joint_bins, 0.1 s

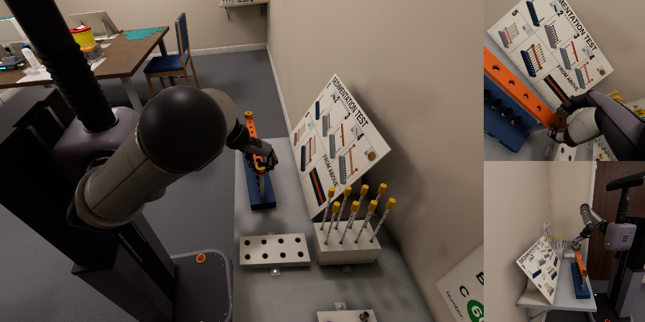R joints 137 23 59 134 -100 -69 116, 385 5 972, 0 -1 -100, 99 -14 0, 25, tips 13 20 105, 21 58 106, 6 58 106, -8 34 55. Torso joints 738. Base. Camera 310 -466 1437, 4 74 -67, 99 -14 -9

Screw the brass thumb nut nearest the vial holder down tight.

128 128 128 128 128 128 129 22 129 137 123 127 124 126 128 124 125 128 128 128 128 128 128 128
